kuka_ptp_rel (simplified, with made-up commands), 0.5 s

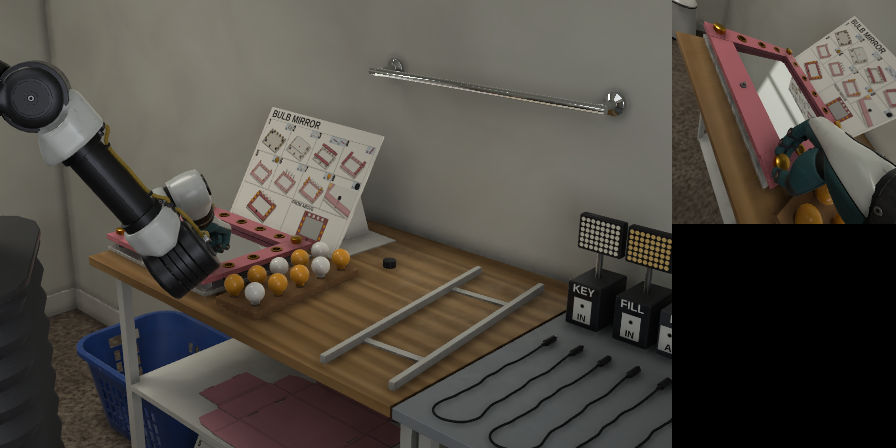R joints -7 36 103 15 -62 35, 420 -437 57, 0 0 -100, 92 -38 0, 18, tips 15 29 124, 24 60 125, 7 64 125, -10 43 56, -22 42 51. Torso joints 398. Base. Camera -1367 -334 779, 92 -20 -34, -21 -98 -1

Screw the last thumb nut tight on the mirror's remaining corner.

PTP_REL {A1 10.97, A2 -15.53, A3 -7.61, A4 -28.52, A5 -21.87, A6 31.19}
GRIP(2.7)
SET_thumb({thumb_x -0.9, thumb_y -7.7, thumb_z 3.9})
SET_index({index_x 1.3, index_y 3.0, index_z 1.7})
SET_middle({middle_x 0.0, middle_y 2.9, middle_z 2.3})
